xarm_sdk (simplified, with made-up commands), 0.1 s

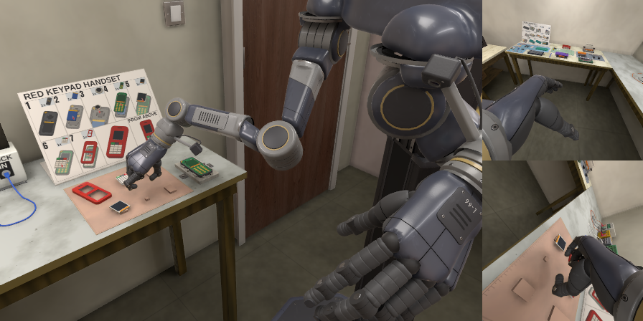R 575 -176 862, 27 -25 -93, 71 70 2, 27, tips 16 18 107, 16 76 107, 6 43 74, -10 41 65, -22 40 58. L 250 421 1136, 61 -33 -72, -52 -85 -5, 96, tips 15 12 123, 21 -106 124, 4 -106 125, -13 -107 122, -28 -104 102. Base. Camera 366 669 1401, -7 -87 -49, -100 9 -1
right.set_servo_cartesian([575.2, -175.9, 862.3, 179.1, 21.6, 134.2])
right.set_gripper_position(237)
right.move_thumb(16.2, 17.8, 106.6)
right.move_index(16.2, 75.9, 107.3)
right.move_middle(6.4, 43.4, 73.8)
right.move_ring(-9.6, 41.0, 64.6)
right.move_little(-21.7, 39.7, 58.0)
left.set_servo_cartesian([249.8, 420.9, 1136.4, -175.9, -43.6, -34.4])
left.set_gripper_position(850)
left.move_thumb(15.0, 12.0, 123.1)
left.move_index(21.1, -105.6, 124.2)
left.move_middle(4.0, -106.2, 125.3)
left.move_ring(-12.6, -106.9, 121.5)
left.move_little(-28.2, -104.4, 102.2)
base.move(0.0, 0.0, 0.0)

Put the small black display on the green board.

right.set_servo_cartesian([613.3, -143.9, 859.7, 179.3, 27.0, 136.6])
right.set_gripper_position(240)
right.move_thumb(16.2, 17.5, 106.9)
right.move_index(15.9, 75.9, 107.2)
right.move_middle(6.4, 43.6, 73.5)
right.move_ring(-9.6, 41.1, 65.6)
right.move_little(-21.5, 39.7, 58.1)
left.set_servo_cartesian([249.9, 420.8, 1136.2, -176.0, -43.6, -34.4])
base.move(-0.1, -0.1, 0.0)
